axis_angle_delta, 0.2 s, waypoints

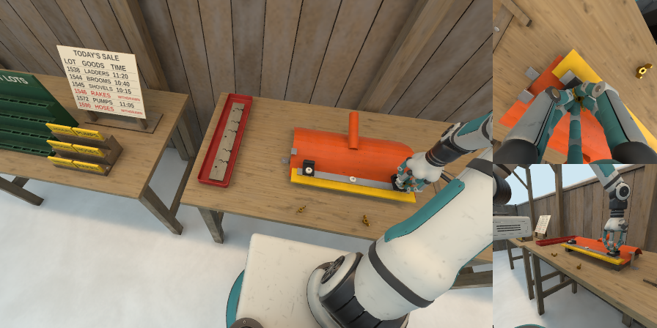R 493 -296 108, 0 0 -100, 14 99 0, 11, tips 0 -10 146, 17 -7 146, 12 15 147, -6 9 146, -8 -2 146. Base. Camera 9 198 833, 52 10 -85, 20 -98 0

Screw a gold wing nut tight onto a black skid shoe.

position: -0.2 -0.2 -0.1; rotation: 0.00 0.00 -1.00 23.0; gripper: 0.1; thumb: 0.0 1.3 -0.8; index: -1.7 0.7 -1.0; middle: -1.3 -1.5 -1.1; ring: 1.0 -1.5 -1.2; little: 1.7 0.5 -1.2
base: 0.0 0.0 0.0
